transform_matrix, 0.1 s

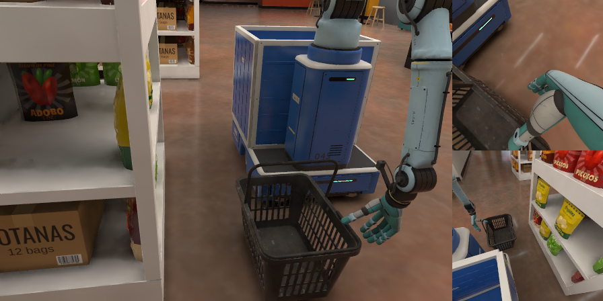R 746 -74 219, -21 -65 -73, -26 76 -60, 114, tips 18 -13 147, 25 124 148, 5 125 149, -15 125 145, -33 123 122. Camera 1485 -627 892, -88 15 -46, 16 99 3
matrix: -0.942 -0.261 -0.211 0.746 -0.066 0.759 -0.647 -0.074 0.329 -0.596 -0.733 0.219; gripper: 0.114; thumb: 0.018 -0.013 0.147; index: 0.025 0.124 0.148; middle: 0.005 0.125 0.149; ring: -0.015 0.125 0.145; little: -0.033 0.123 0.122

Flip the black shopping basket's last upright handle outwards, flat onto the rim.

matrix: -0.943 -0.260 -0.207 0.691 -0.068 0.760 -0.646 -0.074 0.325 -0.596 -0.734 0.243
